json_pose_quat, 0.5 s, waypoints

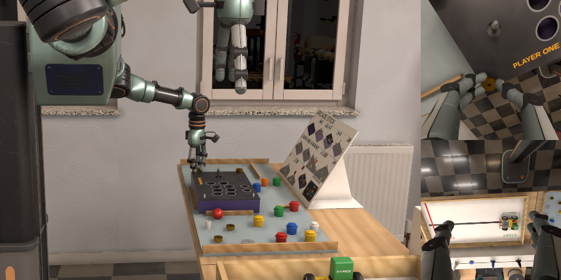R 330 -399 534, 0 0 -100, 0 100 0, 126, tips 0 -75 146, 12 74 147, -12 74 147. L 375 619 82, 0 1 -100, -51 -86 -1, 13, tips 0 15 145, 12 -15 146, -12 -16 146. Base. Camera 180 -1311 649, 12 96 -23, 99 -12 2
{"right": {"position": [0.330, -0.399, 0.534], "rotation": [0.001, 0.000, -1.000, 0.000], "gripper": 0.126, "thumb": [0.000, -0.075, 0.146], "index": [0.012, 0.074, 0.147], "middle": [-0.012, 0.074, 0.147]}, "left": {"position": [0.375, 0.619, 0.082], "rotation": [0.004, -0.965, 0.262, 0.000], "gripper": 0.013, "thumb": [0.000, 0.015, 0.145], "index": [0.012, -0.015, 0.146], "middle": [-0.012, -0.016, 0.146]}, "base": [0.000, 0.000, 0.000]}

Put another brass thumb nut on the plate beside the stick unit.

{"left": {"position": [0.374, 0.622, 0.082], "rotation": [0.003, -0.666, 0.746, -0.002], "gripper": 0.000, "thumb": [0.000, -0.006, 0.135], "index": [0.012, 0.003, 0.139], "middle": [-0.012, 0.001, 0.139]}}
